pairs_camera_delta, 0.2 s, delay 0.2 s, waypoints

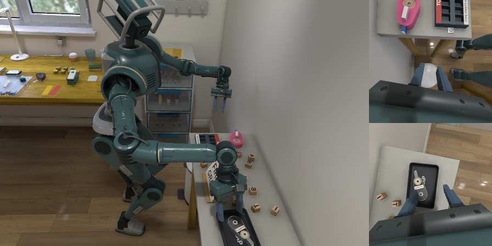R 147 288 842, 11 95 28, -88 22 -41, 63. L 190 -72 1447, -11 98 14, -99 -13 10, 30. Base. Camera 832, 5 -82 -57

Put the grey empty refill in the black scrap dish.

done
